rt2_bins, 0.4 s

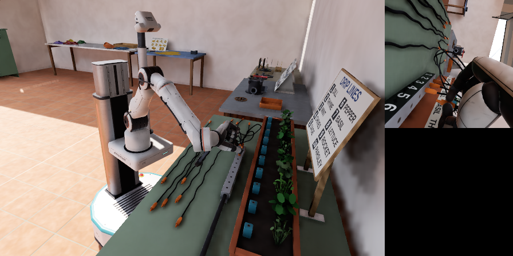R 670 149 902, 52 72 -46, -78 62 9, 0, tips 25 50 155, 26 76 157, 9 64 88, -15 61 79, -31 59 72. Base. Camera 1108 -687 1420, -60 68 -43, 74 67 3

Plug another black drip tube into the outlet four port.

0 128 129 119 127 127 128 255 128 128 128 128 128 128 128 128 128 128 128 128 128 128 128 128 128 128
